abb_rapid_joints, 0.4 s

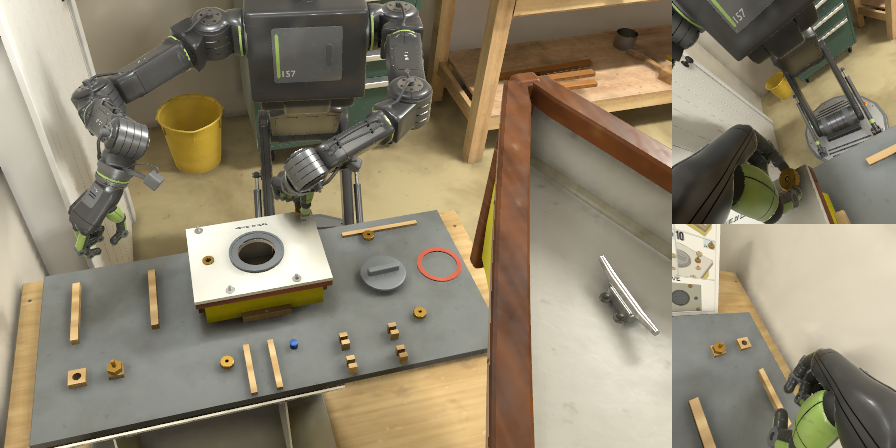R joints 76 52 -59 83 42 -97 68, 587 -417 188, 0 0 -100, 66 -75 0, 10, tips 17 29 107, 17 65 108, 6 43 74, -10 40 66, -21 39 59. L joints 90 -1 -90 52 124 -103 -109, 450 -44 131, 2 0 -100, 97 24 1, 10, tips 18 -30 124, 15 -65 125, 6 -45 62, -10 -43 55, -22 -42 50. Torso joints 375. Base. Camera 1475 -74 1095, -71 7 -70, 10 100 1
T_ROB_R: MoveAbsJ [76.4,51.5,-58.8,83.2,42.4,-96.9,67.8], vmax, fine, tool0;
T_ROB_R: g_MoveTo 9.9;
T_ROB_R: Set_thumb [17.3,29.2,106.7];
T_ROB_R: Set_index [17.5,64.9,108.1];
T_ROB_R: Set_middle [6.3,43.3,73.8];
T_ROB_R: Set_ring [-9.7,40.2,66.1];
T_ROB_R: Set_little [-21.2,39.2,59.5];
T_ROB_L: MoveAbsJ [89.7,-1.4,-90.2,51.8,123.8,-102.7,-109.2], vmax, fine, tool0;
T_ROB_L: g_MoveTo 10.0;
T_ROB_L: Set_thumb [17.7,-29.9,124.2];
T_ROB_L: Set_index [15.0,-64.6,125.2];
T_ROB_L: Set_middle [6.4,-45.2,62.3];
T_ROB_L: Set_ring [-10.4,-42.9,55.4];
T_ROB_L: Set_little [-22.3,-41.9,50.5];
Set_torso [375.0];
Set_base [0.0,0.0,0.0];

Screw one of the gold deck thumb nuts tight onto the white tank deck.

T_ROB_R: MoveAbsJ [76.6,51.4,-58.8,83.2,42.4,-97.1,67.8], vmax, fine, tool0;
T_ROB_R: g_MoveTo 10.0;
T_ROB_R: Set_thumb [17.2,29.2,106.7];
T_ROB_R: Set_index [17.6,65.4,108.0];
T_ROB_R: Set_middle [6.2,43.4,74.1];
T_ROB_R: Set_ring [-9.7,40.3,66.0];
T_ROB_R: Set_little [-20.9,39.2,59.2];
T_ROB_L: MoveAbsJ [90.1,-4.5,-90.7,48.3,121.9,-107.6,-116.8], vmax, fine, tool0;
T_ROB_L: g_MoveTo 0.0;
T_ROB_L: Set_thumb [13.7,-41.9,120.7];
T_ROB_L: Set_index [16.9,-52.2,122.1];
T_ROB_L: Set_middle [6.4,-45.3,62.3];
T_ROB_L: Set_ring [-10.5,-43.3,55.5];
T_ROB_L: Set_little [-21.8,-42.0,50.3];
